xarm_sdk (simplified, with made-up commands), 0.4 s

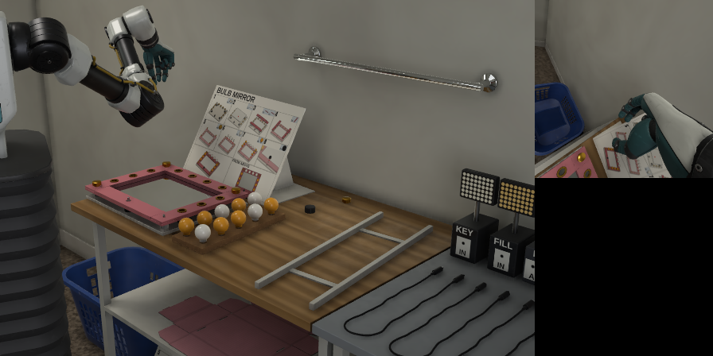R 502 -534 310, -2 -7 -100, 81 -58 3, 39, tips 15 20 124, 24 74 125, 6 74 125, -10 40 66, -22 39 59. Base. Camera -1706 -84 779, 88 -32 -34, -35 -94 -1
arm.set_servo_cartesian([501.7, -533.7, 309.9, 178.4, 4.1, 54.4])
arm.set_gripper_position(341)
arm.move_thumb(14.6, 20.1, 124.3)
arm.move_index(24.1, 73.6, 125.1)
arm.move_middle(6.2, 73.7, 125.2)
arm.move_ring(-10.2, 40.1, 66.0)
arm.move_little(-21.7, 39.1, 59.3)
base.move(0.0, 0.0, 0.0)

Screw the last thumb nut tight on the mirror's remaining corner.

arm.set_servo_cartesian([503.1, -532.9, 309.7, 178.4, 4.1, 54.4])
arm.set_gripper_position(342)
arm.move_thumb(14.8, 20.3, 124.3)
arm.move_index(24.2, 74.2, 125.1)
arm.move_middle(6.3, 73.7, 125.2)
arm.move_ring(-10.2, 40.2, 66.2)
arm.move_little(-21.5, 39.1, 59.3)
base.move(-17.5, -8.5, -0.4)
